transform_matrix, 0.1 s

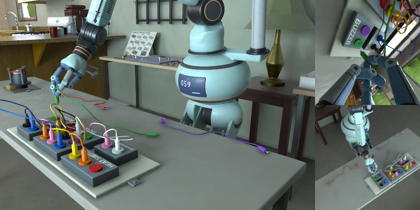R 558 -191 834, 63 -1 -77, 77 3 63, 15, tips 0 28 101, 9 3 144, -8 3 144. Base. Camera 977 730 1068, -67 -68 -28, -71 70 -1
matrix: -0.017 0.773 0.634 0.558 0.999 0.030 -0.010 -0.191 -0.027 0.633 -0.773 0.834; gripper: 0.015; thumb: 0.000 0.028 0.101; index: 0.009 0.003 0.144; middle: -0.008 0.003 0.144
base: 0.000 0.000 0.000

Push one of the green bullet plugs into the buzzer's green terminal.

matrix: 0.001 0.753 0.658 0.573 1.000 -0.002 0.002 -0.190 0.003 0.658 -0.753 0.810; gripper: 0.000; thumb: 0.000 0.028 0.102; index: -0.004 0.003 0.138; middle: 0.005 0.001 0.137
